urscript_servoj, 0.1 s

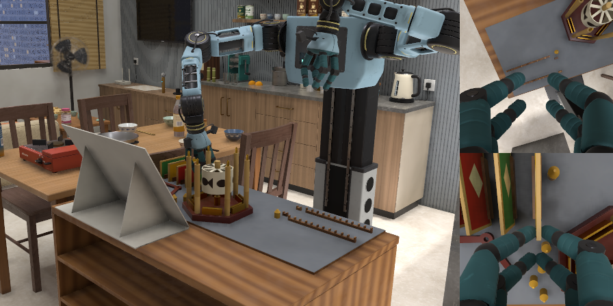R joints 83 42 -118 88 94 -64 -45, 440 -227 102, -18 0 -98, 1 100 0, 3, tips 19 -7 131, 19 12 131, -19 6 132, -19 -7 131. L joints 100 60 -79 124 99 -96 135, 409 186 423, 16 -6 -98, -35 -94 0, 24, tips 19 20 131, 19 -20 131, -19 -20 131, -19 20 131. Torso joints 879. Base. Camera 1582 962 590, -71 -66 -25, -68 73 2
servoj([1.4506, 0.7244, -2.0655, 1.5314, 1.6338, -1.1180, -0.7792]) # right
rq_move(248) # right
set_thumb([0.019, -0.007, 0.131]) # right
set_index([0.019, 0.012, 0.131]) # right
set_middle([-0.019, 0.006, 0.132]) # right
set_ring([-0.019, -0.007, 0.131]) # right
servoj([1.7539, 1.0451, -1.3764, 2.1686, 1.7226, -1.6820, 2.3599]) # left
rq_move(201) # left
set_thumb([0.019, 0.020, 0.131]) # left
set_index([0.019, -0.020, 0.131]) # left
set_middle([-0.019, -0.020, 0.131]) # left
set_ring([-0.019, 0.020, 0.131]) # left
set_torso([0.879])
set_base([0.000, 0.000, 0.0000])

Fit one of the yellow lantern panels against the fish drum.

servoj([1.5567, 0.8651, -2.1125, 1.8150, 1.3847, -1.0260, -0.5519]) # right
rq_move(255) # right
set_thumb([0.019, 0.006, 0.125]) # right
set_index([0.019, -0.008, 0.122]) # right
set_middle([-0.019, -0.012, 0.122]) # right
set_ring([-0.019, 0.009, 0.122]) # right
servoj([1.7547, 1.0436, -1.3763, 2.1665, 1.7227, -1.6832, 2.3595]) # left
set_thumb([0.019, 0.019, 0.131]) # left
set_ring([-0.019, 0.019, 0.131]) # left
